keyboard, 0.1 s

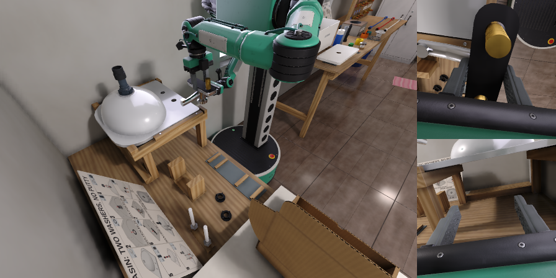R -59 603 999, -70 -12 -70, -71 1 70, 76. L -51 408 736, 2 100 -3, 77 0 64, 48. Base. Camera 751, -3 70 71, 100 5 0

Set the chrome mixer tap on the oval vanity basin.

L> d3 f6 w25 i1 x18
